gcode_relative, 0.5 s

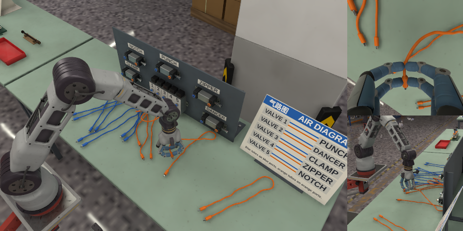R 774 -268 83, -6 -7 -100, 83 -56 -1, 0, tips 19 -8 130, 18 8 129, -18 11 131, -18 -11 131. Base. Camera 278 -740 1089, 50 45 -74, 65 -76 -2

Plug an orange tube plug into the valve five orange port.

G91 G1 X44.1 Y77.6 Z6.2 A-0.3 B0.3 C56.4 S0.0
